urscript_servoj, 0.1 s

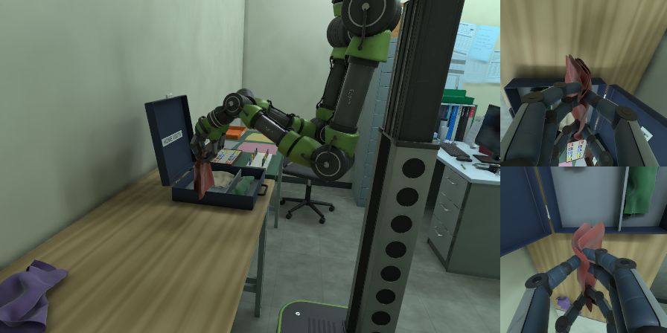R joints -27 4 112 -20 -63 -151, 553 -23 1035, 27 10 -96, -96 0 -27, 0, tips 0 -12 145, 12 5 145, -12 4 147. L joints -22 1 115 -16 -62 -156, 554 63 1034, 27 -10 -96, 96 2 27, 0, tips 0 5 143, 12 -11 142, -12 -5 148. Torso joints 744. Base. Camera 224 1069 1356, 15 -94 -31, -98 -17 5
servoj([-0.4745, 0.0628, 1.9604, -0.3525, -1.1066, -2.6423]) # right
rq_move(255) # right
set_thumb([0.000, -0.012, 0.145]) # right
set_index([0.012, 0.005, 0.145]) # right
set_middle([-0.012, 0.004, 0.147]) # right
servoj([-0.3761, 0.0195, 2.0077, -0.2751, -1.0838, -2.7182]) # left
rq_move(255) # left
set_thumb([0.000, 0.005, 0.143]) # left
set_index([0.012, -0.011, 0.142]) # left
set_middle([-0.012, -0.005, 0.148]) # left
set_torso([0.744])
set_base([0.000, 0.000, 0.0000])

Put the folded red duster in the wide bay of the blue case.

servoj([-0.4748, 0.0625, 1.9604, -0.3549, -1.1073, -2.6411]) # right
set_thumb([0.000, 0.018, 0.127]) # right
set_index([0.012, -0.014, 0.134]) # right
set_middle([-0.012, -0.023, 0.132]) # right
servoj([-0.3733, 0.0185, 2.0086, -0.2747, -1.0845, -2.7211]) # left
set_thumb([0.000, -0.021, 0.127]) # left
set_index([0.012, -0.004, 0.139]) # left
set_middle([-0.012, 0.023, 0.132]) # left
set_base([0.000, -0.051, 0.0001])
